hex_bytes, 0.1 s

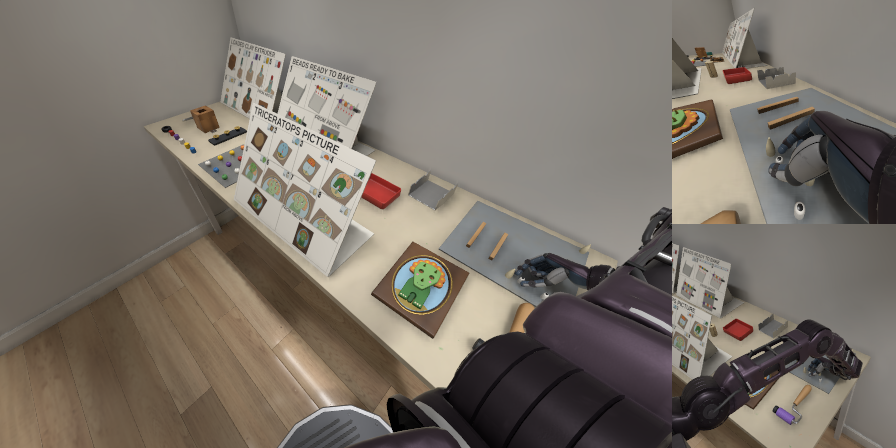R 442 529 312, -65 76 2, 3 0 100, 7, tips 13 25 104, 13 54 105, 5 37 62, -8 34 55, -17 33 50. Base. Camera 552, 0 74 68, 100 0 0

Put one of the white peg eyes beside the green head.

800800800800800800FAF8018108008007F3800800800800800800800800800800800800800
